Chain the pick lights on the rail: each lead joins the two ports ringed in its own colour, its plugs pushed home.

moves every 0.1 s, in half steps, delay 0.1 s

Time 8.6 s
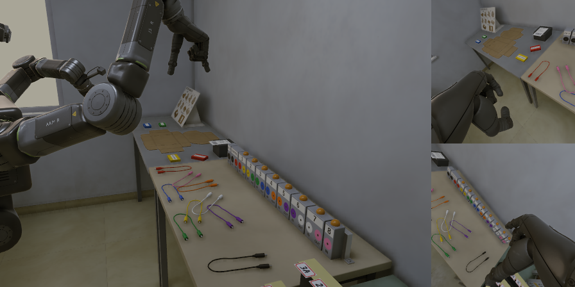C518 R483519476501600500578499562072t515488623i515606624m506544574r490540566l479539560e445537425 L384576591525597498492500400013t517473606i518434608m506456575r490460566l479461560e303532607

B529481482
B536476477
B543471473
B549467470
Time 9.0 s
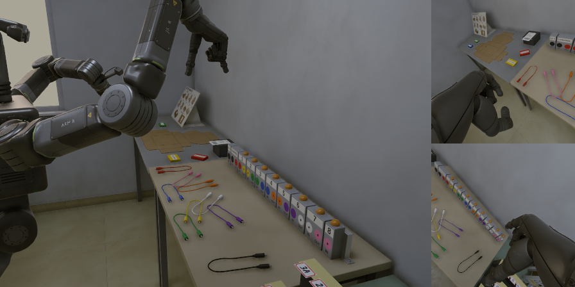C518 R498520469501600500582500557072t515488623i515606624m506544574r490540566l479539560e455537421 L406576589524597496487500401013t517473606i518434608m506456575r490460566l479461560e322532610

B552464467
B555462465
B557461464
B556461464
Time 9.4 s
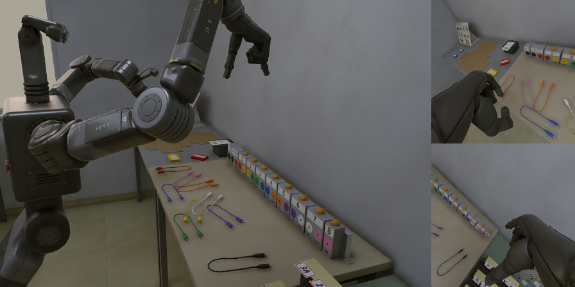C518 R523520454500600500587500549072t515488623i515606624m506544574r490540566l479539560e475537410 L443576583524597494477500403013t517473606i518434608m506456575r490460566l479461560e360532611

B556461464
B552464467
B548468470
B542472473
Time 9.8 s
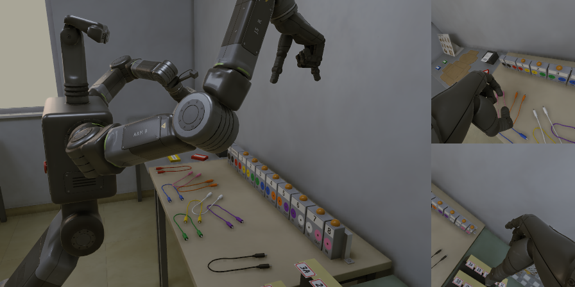C518 R548520436500600500592500540072t515488623i515606624m506544574r490540566l479539560e495537397 L482576572523597492467500406013t517473606i518434608m506456575r490460566l479461560e402532609

B536476477
B529481482
B520487487
B511492493
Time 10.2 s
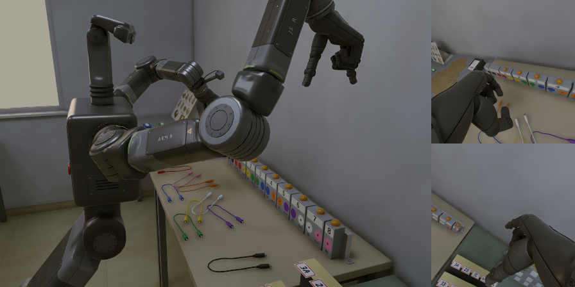C518 R561520423500600500594500534072t515488623i515606624m506544574r490540566l479539560e507536387 L504576563522597490461500408013t517473606i518434608m506456575r490460566l479461560e429532606

hold
hold
hold
hold
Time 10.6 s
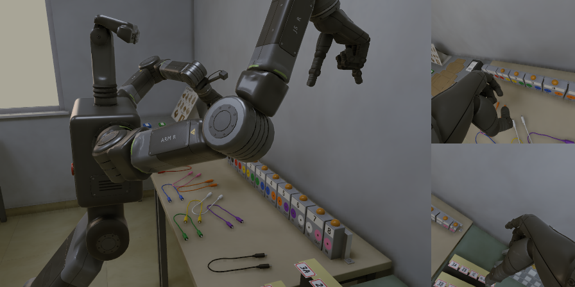C518 R562519422501600500594499533072t515488623i515606624m506544574r490540566l479539560e510536385 L505576562523597490461500408013t517473606i518434608m506456575r490460566l479461560e434532605

hold
hold
hold
hold
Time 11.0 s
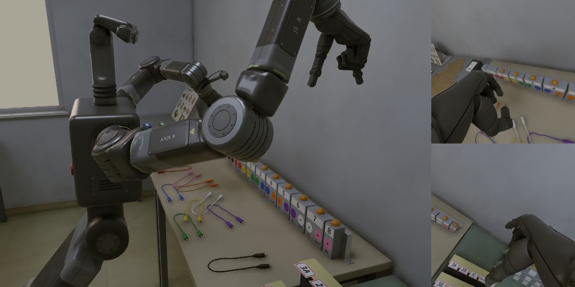C518 R563520422500600500594500533072t515488623i515606624m506544574r490540566l479539560e510537386 L506576562522597490461500408013t517473606i518434608m506456575r490460566l479461560e434532604

hold
hold
hold
L495518509499494497500
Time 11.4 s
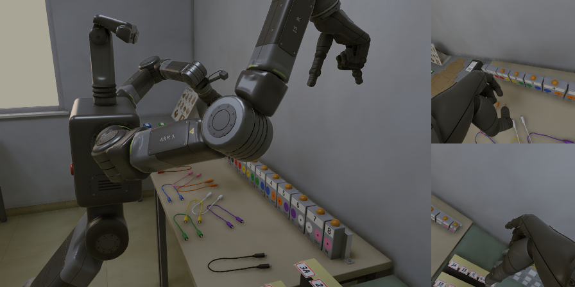C518 R562520422500600500594500533072t515488623i515606624m506544574r490540566l479539560e510536385 L506576562522597490461500408013t517473606i518434608m506456575r490460566l479461560e434532604

L490540520499488497500
L485570533499480495500
L480590544498474492500
L478610552496468491500e489556522
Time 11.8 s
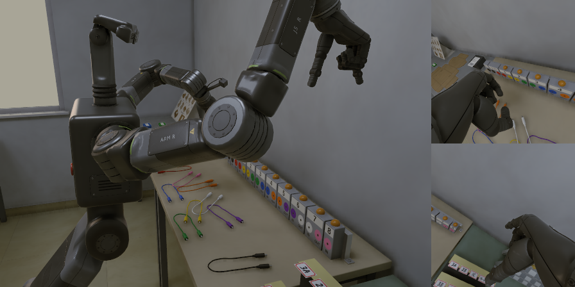C518 R563520422500600500594500533072t515488623i515606624m506544574r490540566l479539560e510537385 L504585567526596492469500405013t517473606i518434608m506456575r490460566l479461560e434536606

L478620557497466489500e491560518
L478626557497464489500e491560518
L476628556500462488500e498562515
L476628556500462488500e504562509
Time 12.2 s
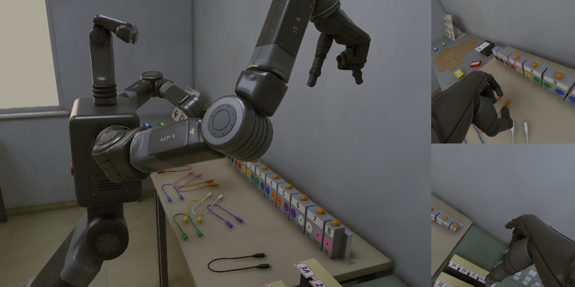C518 R562520422500600500594500533072t515488623i515606624m506544574r490540566l479539560e510537385 L501609577534594497492499400013t517473606i518434608m506456575r490460566l479461560e432547610

Re500498500 L477628554502462489500e508570507
L478628552503462488500e506580506
L480626549503462488500e507592500
L483612541503464488500e497602498
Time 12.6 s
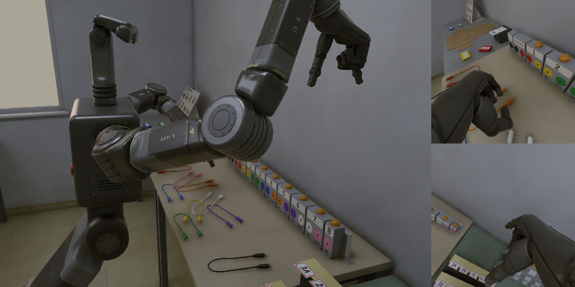C518 R562520422500600500594500533072t515488623i515606624m506544574r490540566l479539560e510536385 L497634588540591507517500402013t517473606i518434608m506456575r490460566l479461560e432561612

L486596531502468489500e483612494
L486578524501476494500e475602492
L488562516502486497500e478576489
L492538509501494498500e489544491
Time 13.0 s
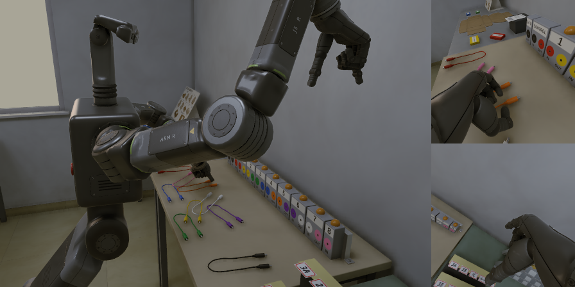C518 R563520422500600500594500533072t515488623i515606624m506544574r490540566l479539560e510536385 L494652595543589517536500407013t517473606i518434608m506456575r490460566l479461560e430581611

hold
L500502500
hold
hold
hold
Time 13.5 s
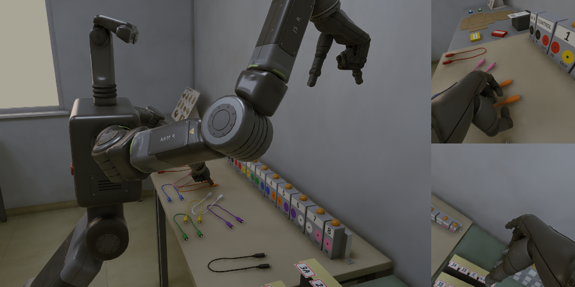C518 R562520422500600500594500533072t515488623i515606624m506544574r490540566l479539560e510536385 L494656595543588517538500407013t517473606i518434608m506456575r490460566l479461560e429586610

hold
hold
L501498498
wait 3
L498512511t500496500i500504500
L497526521t501493497i501507497m500500499r500500499l500500499
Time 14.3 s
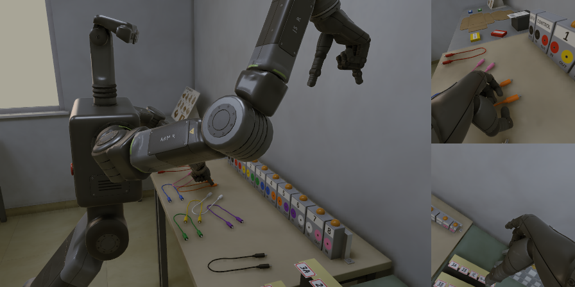C518 R562520422500600500594500533072t515488623i515606624m506544574r490540566l479539560e510536385 L494656595543588517538500407013t517473606i518434608m506456575r490460566l479461560e429586610

L495536525501498498500t500498500i500502500r500500499l500499500
L496534519t501496498i501505498
L498526511t501487494i502513493m500500497r500500497l500500498
L500518504t500501500i500501500m500500501r500500501l500501500
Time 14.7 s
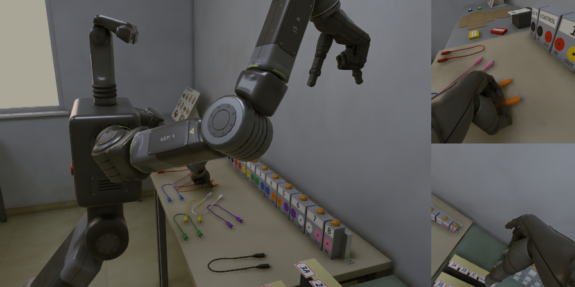C518 R562520422500600500594500533072t515488623i515606624m506544574r490540566l479539560e510536385 L494662599544588518538500408005t518468605i518439607m506456574r490460565l479460559e428588610

Lt500505503i499494503
L498504499t499507504i498491505r500500502
Li499495503
Lt499504502i499496502
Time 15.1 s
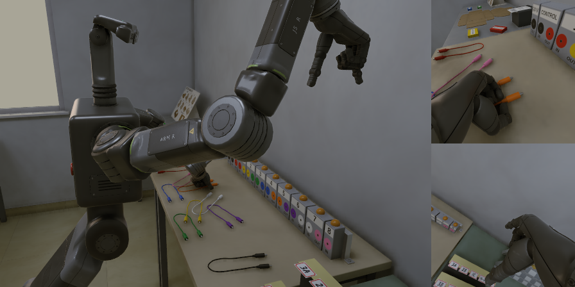C518 R562520422500600500594500533072t515488623i515606624m506544574r490540566l479539560e510536385 L494664599544588518538500408004t518466605i518440607m506456574r490460566l478461559e428589609

hold
Lt499497501i500504501
hold
hold
Lt500497500i501505500
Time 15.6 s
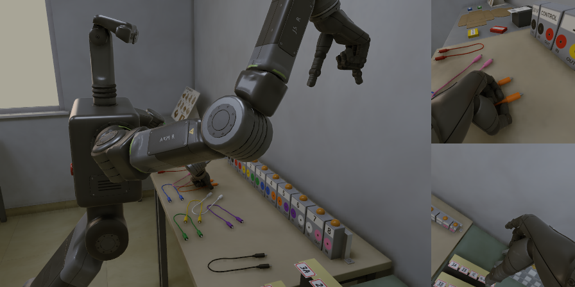C518 R562520422500600500594500533072t515488623i515606624m506544574r490540566l479539560e510537385 L494663599544588518538500408003t518466607i518441608m506456575r490460566l478461559e428589609

Li501505500
Lt499498500i500505500
Lt499502500i499500500
Lt499498498i500503498m500500499r500500499
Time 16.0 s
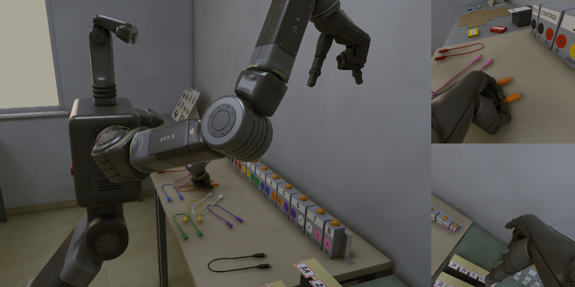C518 R562520422500600500594500533072t515488623i515606624m506544574r490540566l479539560e510537385 L494663599544588518538500408000t518464606i519446608m506456575r490460566l478461559e428589609

Lt500495497i501506497m500500497r500500497l501499498
Lt500493496i501507496
Lt500493497m500500497r500500497l501499497
Lm500500497r500500497
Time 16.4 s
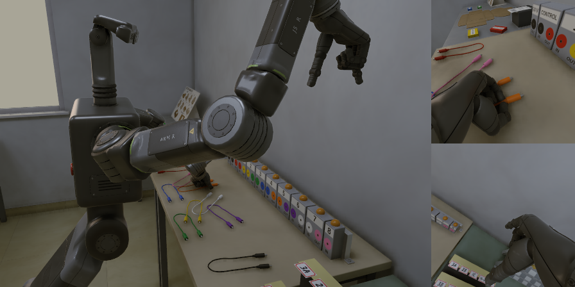C518 R562520422500600500594500533072t515488623i515606624m506544574r490540566l479539560e510536385 L494664599544588518538500408000t518463605i519447607m506456572r490460564l479461558e428589609

Lm500500497r500500497l500500498
Lm500500497r500500497l500500498
hold
Li501507497m500500497r500499497l500499498
hold
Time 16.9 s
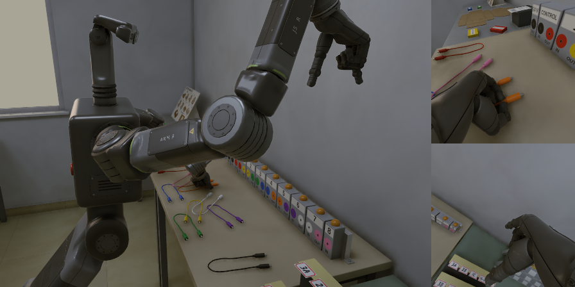C518 R562520422500600500594500533072t515488623i515606624m506544574r490540566l479539560e510536385 L494664599544588518538500408000t518463605i519447607m507456568r490460560l479460554e428589609

Lm500500497r500499498l500499498
L498494499e494506499
L500480496t500493497m500499498r500499498l500499498e488508500
L503458490498500499500t500494497i501506497e487502502
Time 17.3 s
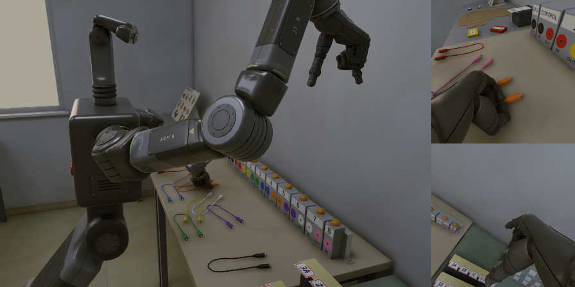C518 R562520422500600500594500533072t515488623i515606624m506544574r490540566l479539560e510536385 L494663599544588518538500408000t518463606i519447607m507456564r490459557l478459552e428589609

L509434482496502500500t500496498i501504498m500499499r499499499e494486506
L519416465488502497500t500497499i501503499r499499500l500500501e503476507
L529408443478502494500m500500501r500499501e513474505
L539416423470504491500e526480499
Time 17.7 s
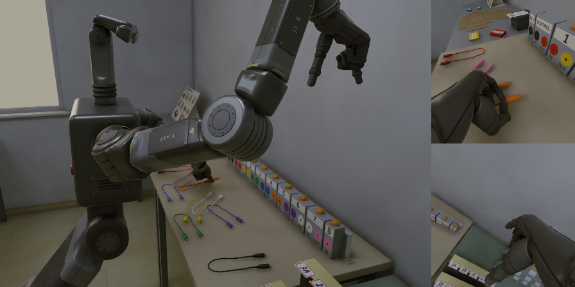C518 R562520422500600500594500533072t515488623i515606624m506544574r490540566l479539560e510536385 L496653596545588515538497407000t518464606i519447608m507455563r490458556l478458551e426588610

L548432408465504488500i500504498r500500501e539490493
L556452398462504489500t500495498e551500484
L563474395461506488500t500496498e554514476
L569494397460506490500e557520471
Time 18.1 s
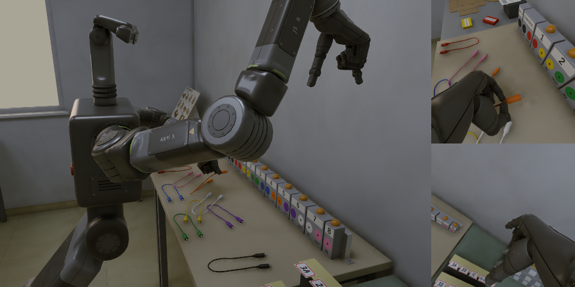C518 R562520422500600500594500533072t515488623i515606624m506544574r490540566l479539560e510537386 L505639578551586495535474410000t518464606i519447608m507455564r490457557l478458552e433585609

L574510400460506490500e556528466
L579526407462504489500t501495497i501505497e551540461
L584540415464504490500t500494497i501506497r500500499e540570449
L582550433468504490500t500493497m500500499l501500499e528592438
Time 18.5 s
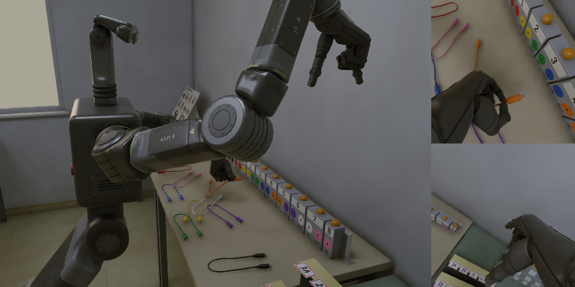C518 R563520422500600500594500533072t515488623i515606624m506544574r490540566l479539560e510536385 L520640558556578471529449419000t518464606i519447608m507455564r490458557l478458552e444591602

L577556453474504494500t501492496i502507496r500499499e519588437
L564552475483502494500t501491496i502508495
L548542489
L530526497
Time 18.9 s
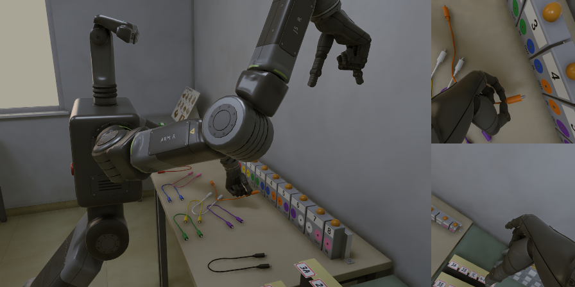C518 R563520422500600500594500533072t515488623i515606624m506544574r490540566l479539560e510536385 L536650546558569456525434429000t517463606i522448608m507455563r490457556l478458551e450606591

L512512500i497506496
Lt502495498i496504498
L498500503t502497498i497503498
Lm500500501r500500501l500500501
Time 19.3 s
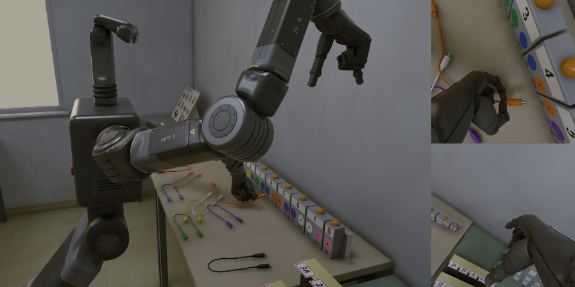C518 R563520422500600500594500533072t515488623i515606624m506544574r490540566l479539560e510536385 L540653545559568456524433430000t516462606i521448608m507455563r490457556l478458551e451607589

Lt502496498i500504498r500501501
hold
hold
hold
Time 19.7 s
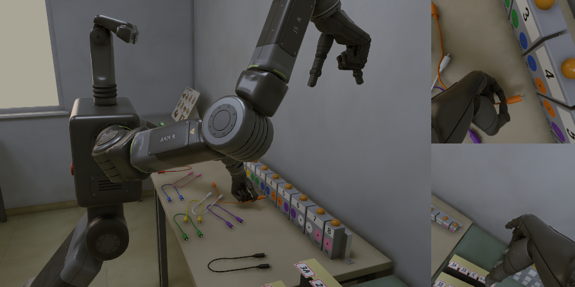C518 R563520422500600500594500533072t515488623i515606624m506544574r490540566l479539560e510536385 L540654546559568456524433429000t517463607i520448608m507455564r490458557l478458552e451607589

L503496507497496510500
L508496510493494519500
L514494511490492524500
L515494509491492523500
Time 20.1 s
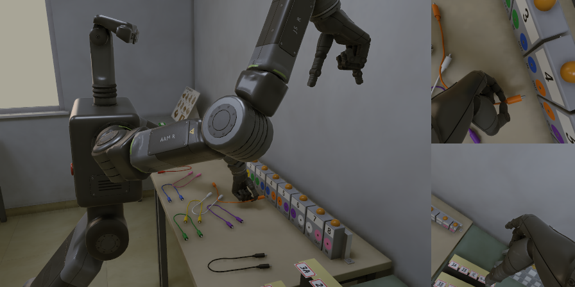C518 R563520422500600500594500533072t515488623i515606624m506544574r490540566l479539560e510536385 L541653547556570456529433431000t517463607i519448608m507455564r490458557l478458552e454606587

L521494512495494516500
L526496511
L523498512
L518498509
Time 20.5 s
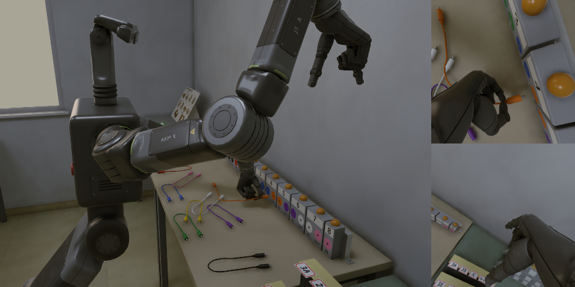C518 R563520422500600500594500533072t515488623i515606624m506544574r490540566l479539560e510536385 L545653549549575455540435435000t517463607i519448608m507455564r490458557l478458552e460604584

L512496507
L511496504
L511498504
L512498507
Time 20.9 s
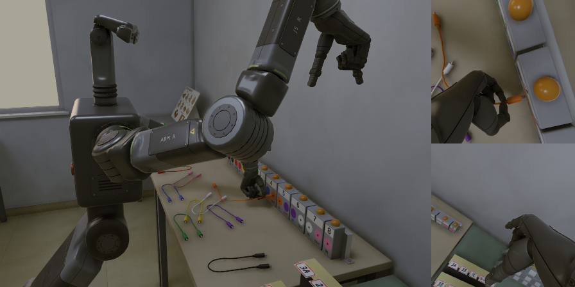C518 R563520422500600500594500533072t515488623i515606624m506544574r490540566l479539560e509536385 L548653550549574455539435435000t517463607i519448608m507455564r490458557l478458552e462603582

L514496511t501495498m500500501l501501501
L518494513t502494497i501506497l501500500
L518494513t503493497m500500499r500499499l500500499
L521492512t503492496i501507496
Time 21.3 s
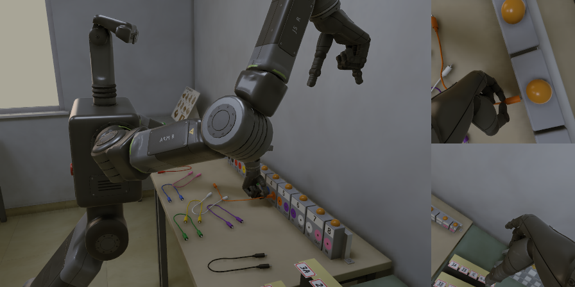C518 R562520422500600500594500533072t515488623i515606624m506544574r490540566l479539560e509536385 L550653551549575455540435435000t515463606i520447608m507455565r490458557l479459552e463603581

L517494510i501508495
Lt503491495i501509495m500500499
L514494511
hold
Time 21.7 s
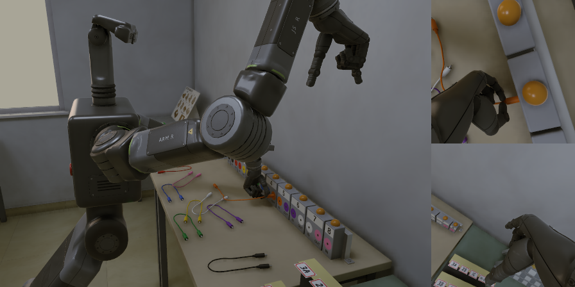C518 R562520421501600500594499533072t515488623i515606624m506544574r490540566l479539560e509536385 L551653551548575455540435435000t516463607i520447608m507455563r490457556l478459551e464602580

hold
L508496507t503493496i500508495m500500501
L501496503t502499499i499501497m500501505r500502503l500500502
L500498504t502507499i499491499m500501509r500502507l500501503
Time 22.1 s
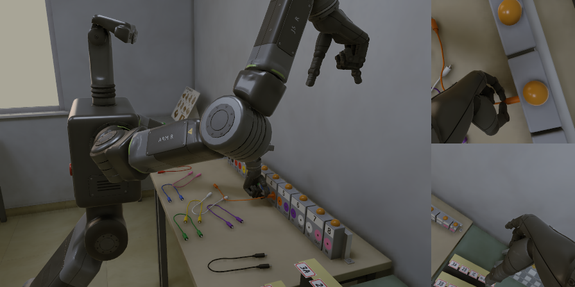C518 R562520421501600500594499533072t515488623i515606624m506544574r490540566l479539560e509536385 L551653551549575455540435435000t516463607i520447608m507455563r490457556l478459551e464602580

L498498503t502509501i499487500m499499507r500502508l501502507
L493496503t502510502i498487501m499500506e498494508
L489490503t502507501i498494500
L477478503m500501502r500500501l500500502
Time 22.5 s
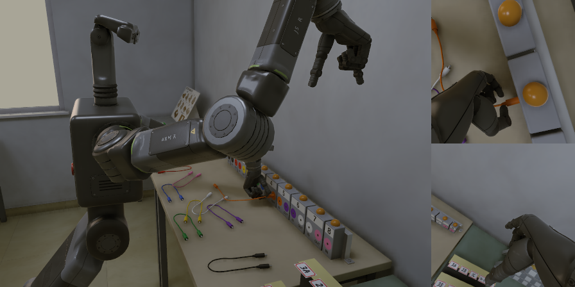C518 R563520422500600500594500533072t515488623i515606624m506544574r490540566l479539560e510536386 L551653551549574455539435435011t517471607i519435608m506456572r490460565l479461558e463602581

L467468501500504500500t500499499r500500501
L462464505503520499500i500501500
L462468512505540499500
L467474520508558498500
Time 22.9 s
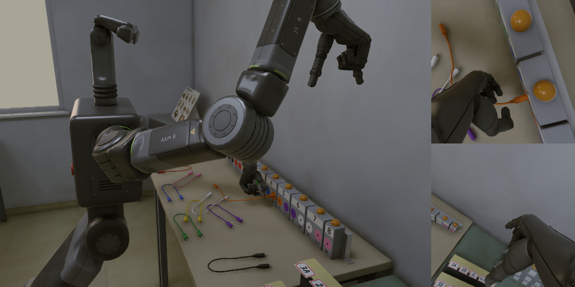C518 R563520422500600500594500533072t515488623i515606624m506544574r490540566l479539560e510536385 L546648552548575453536435433013t518473606i517433607m506456574r490460566l479461560e460601586

L471480522510568499500
L473482521511572497500
L476484521510572495500e476474532
L477488523509572493500
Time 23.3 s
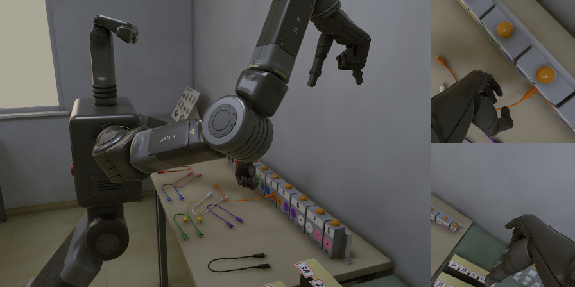C518 R563520422500600500594500533072t515488623i515606624m506544574r490540566l479539560e510536385 L539644555526578443504440420013t518473606i517434607m506457574r490460566l479461560e455598592

L477488523509572493500
L477492523507572492500
L477492523508572491500
L477492523506572490500
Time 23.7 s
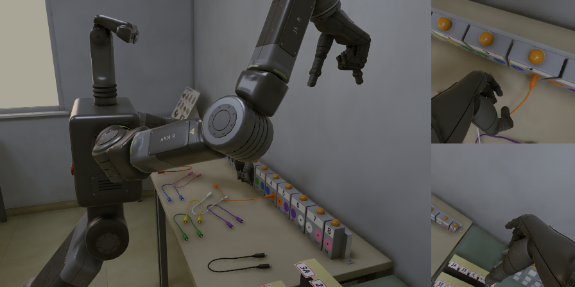C518 R563520422500600500594500533072t515488623i515606624m506544574r490540566l479539560e509536385 L534642559501581441464445425013t518473606i517434607m506457574r490460566l479461560e450594598

L478492522504572489500
L479494523503572488500
L479496523503570488500e482488515
L478498522501572487500
